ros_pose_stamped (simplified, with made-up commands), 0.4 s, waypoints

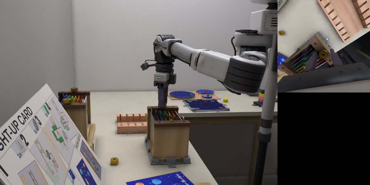R 561 86 165, 1 0 -100, -14 -99 0, 42. Base. Camera 455 1110 454, 19 -95 -24, -98 -19 1
pose: {position: {x: 0.5611, y: 0.0857, z: 0.1646}, orientation: {x: 0.998, y: -0.068, z: 0.003, w: 0.001}}
gripper: {position: 0.0422}
base: {forward: 0.0000, left: 0.0000, turn_left: 0.000}

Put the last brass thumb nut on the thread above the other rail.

pose: {position: {x: 0.5766, y: 0.1094, z: 0.2015}, orientation: {x: 0.999, y: -0.043, z: 0.002, w: 0.003}}
base: {forward: 0.0000, left: 0.0001, turn_left: 0.000}
